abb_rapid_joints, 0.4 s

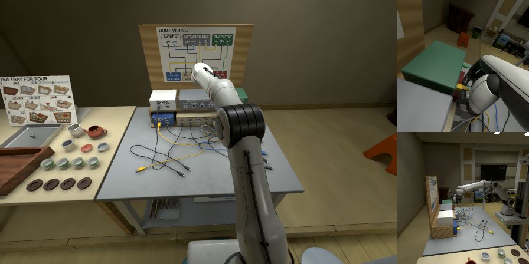R joints -10 41 60 -71 94 90, 801 -33 132, 27 -5 -96, -8 -100 3, 1, tips 23 50 154, 26 82 156, 9 64 89, -15 61 80, -32 60 72. Torso joints 378. Base. Head -2 42. Camera 25 154 651, 74 -3 -67, -3 -100 0
MoveAbsJ [-9.8,40.7,59.9,-70.8,94.3,89.5], vmax, fine, tool0;
g_MoveTo 1.3;
Set_thumb [23.0,50.2,153.9];
Set_index [25.6,82.0,156.4];
Set_middle [9.3,63.7,89.4];
Set_ring [-14.8,61.4,79.7];
Set_little [-31.5,59.5,72.2];
Set_torso [377.7];
Set_base [0.0,0.0,0.0];
Set_head [-2.0,41.9];

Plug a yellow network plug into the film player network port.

MoveAbsJ [-9.6,39.8,61.3,-70.3,93.3,90.2], vmax, fine, tool0;
g_MoveTo 4.9;
Set_thumb [23.4,47.4,154.0];
Set_index [25.5,84.6,156.7];
Set_middle [9.3,63.7,89.9];
Set_ring [-15.1,61.7,79.4];
Set_little [-30.9,59.5,72.1];
